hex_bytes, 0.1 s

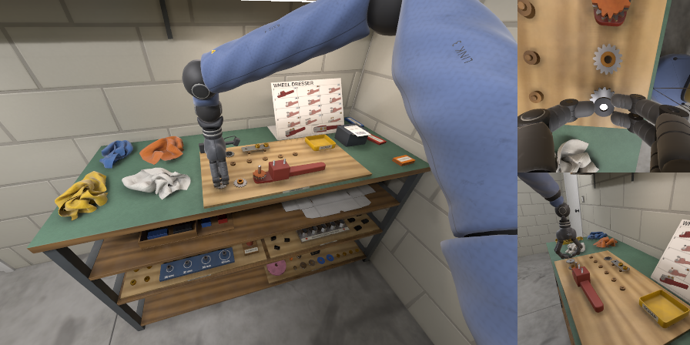R -144 459 571, 1 100 1, 28 1 -96, 23, tips 0 -25 159, 15 20 160, -15 22 160. Camera 511, 0 60 80, 100 0 0

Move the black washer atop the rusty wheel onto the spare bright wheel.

7F980A819800800800F24800800800800800800800800800
